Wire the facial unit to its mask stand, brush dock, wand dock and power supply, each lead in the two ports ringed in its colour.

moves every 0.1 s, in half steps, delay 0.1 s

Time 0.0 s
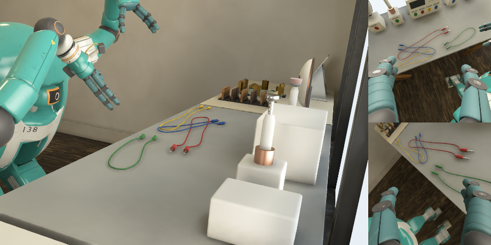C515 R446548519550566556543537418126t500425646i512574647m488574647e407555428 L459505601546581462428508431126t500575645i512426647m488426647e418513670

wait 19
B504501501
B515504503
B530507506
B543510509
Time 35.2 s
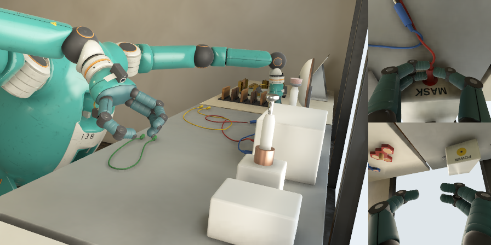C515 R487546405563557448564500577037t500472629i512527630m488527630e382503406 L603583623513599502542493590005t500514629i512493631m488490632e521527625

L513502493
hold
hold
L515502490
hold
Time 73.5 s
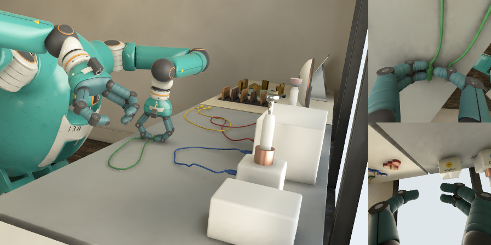C515 R472546423563558448564500577037t500472629i512527630m488527630e367503424 L482591540493599511402491515008t500515629i512490631m488489631e516529602

Lt500501500i500505500m500501500
Lt500497498i500502498m500503498
Lt500495498i500503498m500504498
Lt500495498
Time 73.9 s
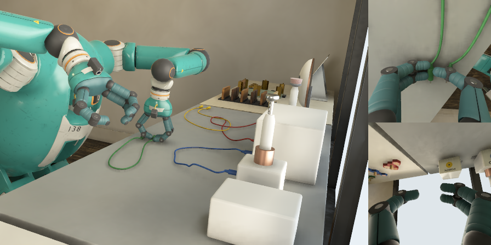C515 R472546423563558448564500577037t500472629i512527630m488527630e367503424 L482591540493599511401491515005t500514629i512493631m488491631e516529602

hold
hold
Lt500494497i500504498m500505498
L500500500
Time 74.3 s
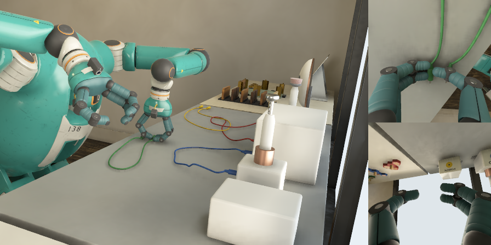C515 R472546423563558448564500577037t500472629i512527630m488527630e367503424 L482591540493599511401491515005t500514629i512493630m488491631e516529602

hold
Lt500493497i500505498m500506497
L501496501t500492496i500505497m500507496
L501490501
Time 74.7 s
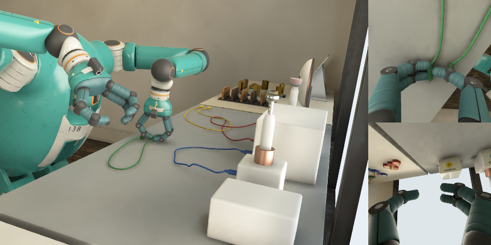C515 R472546423563558448564500577037t500472629i512527630m488527630e367503424 L482591540493599511401492515005t500514630i512493630m488491631e516529602

L509474503500502500500t500491495i500506497m500508496
L521460504500508500500
L548452508500532497500t500490494i500507496m500509495
L572454512500558494500
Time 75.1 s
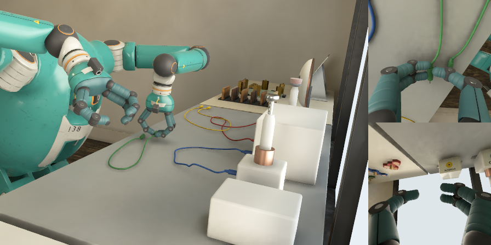C515 R472546423563557448564500577037t500472629i512527630m488527630e367503424 L486585541494599512402492520004t500513630i512493631m488491631e516525604

L586464515497572494500t500489493i500508495m500510494e496476533
L588474516497578494500
L588484516496580493500
L589490515494582494500t500488492i500509494m500511494
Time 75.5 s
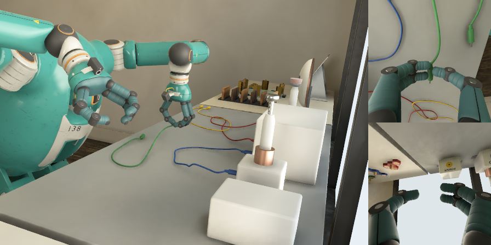C515 R472546423563557448564500577037t500472629i512527630m488527630e367503424 L504577544504599510426496568004t500513630i512493631m488491631e515522613

L592494512494582494500
L593498510494580494500t500487492i500510494m500512494
L595502509493580496500
L598506509494578497500t500486491i500511494m500513493e496506524
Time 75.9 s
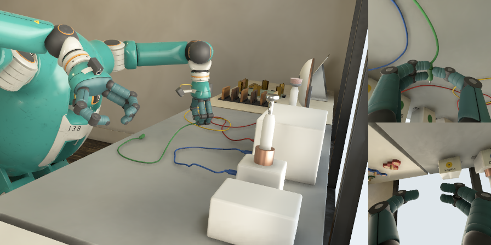C515 R472546423563558448564500577037t500472629i512527630m488527630e367503424 L524576546510599501477502597004t500513630i512493631m488491631e514523621

L603510506496574499500t500485490i500512493m500514492e499508510
L606514500494566500500e501512496
L600522495494550500500t500484489i500513492m500515491
L588526491497534500500
